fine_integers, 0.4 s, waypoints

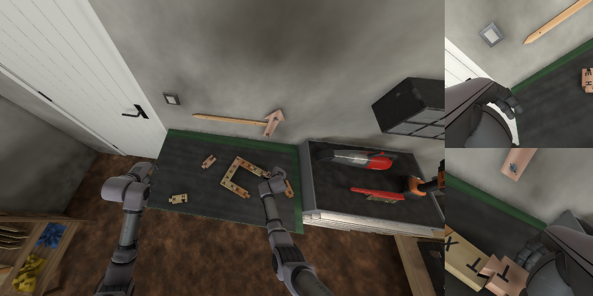R 490 -313 926, 0 0 -100, 86 -51 0, 40, tips 15 19 124, 23 73 125, 5 73 125, -12 43 56, -28 40 51. L 429 329 1151, 0 0 -100, -100 0 0, 66, tips 15 -6 124, 24 -87 125, 5 -87 125, -11 -40 66, -27 -38 59. Base. Head 0 63. Camera 223 0 1846, 45 0 -89, 0 -100 0
49034,-31280,92642,27268,15574,74,3966,1481,1862,12417,2285,7327,12528,500,7331,12502,-1177,4280,5568,-2781,4047,5092,42874,32933,115084,22185,-22191,7,6577,1518,-617,12407,2412,-8670,12541,500,-8718,12537,-1135,-4043,6554,-2704,-3760,5931,0,0,0,-15,10993

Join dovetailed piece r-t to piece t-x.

48935,-31471,92381,27366,15357,30,2513,1582,2868,12253,2286,6736,12429,500,6818,12350,-1164,4262,5577,-2754,4026,5099,42890,32949,115085,22183,-22190,8,6586,1527,-615,12408,2425,-8650,12541,500,-8683,12539,-1149,-4029,6501,-2708,-3758,5939,7,19,1,-5,10993
